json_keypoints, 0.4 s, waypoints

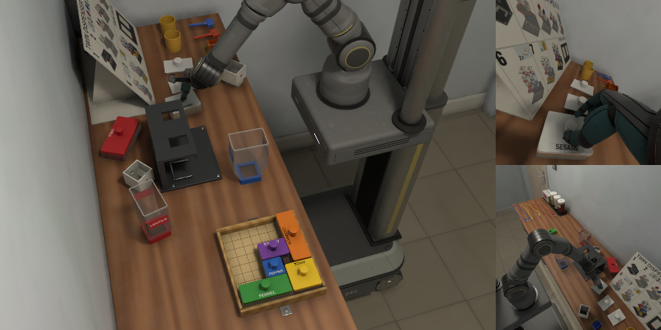R 482 -159 915, 38 -10 -92, -26 -97 0, 17, tips 13 19 104, 13 61 105, 6 36 62. Base. Camera 629 989 1962, -18 -61 -77, -96 29 -1
{"arm": {"points": [437.0, -147.1, 1025.3, 487.0, -141.5, 914.8, 477.6, -177.2, 914.9], "thumb": [12.8, 19.1, 104.3], "index": [12.6, 60.8, 105.1], "middle": [5.6, 36.5, 62.3]}, "base": [0.0, 0.0, 0.000]}

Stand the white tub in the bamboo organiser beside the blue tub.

{"arm": {"points": [437.0, -147.6, 1013.2, 485.7, -145.9, 902.6, 478.1, -173.9, 902.6], "thumb": [12.8, 25.1, 104.3], "index": [12.7, 54.6, 105.1], "middle": [5.5, 35.8, 61.5]}, "base": [0.1, -0.9, 0.000]}
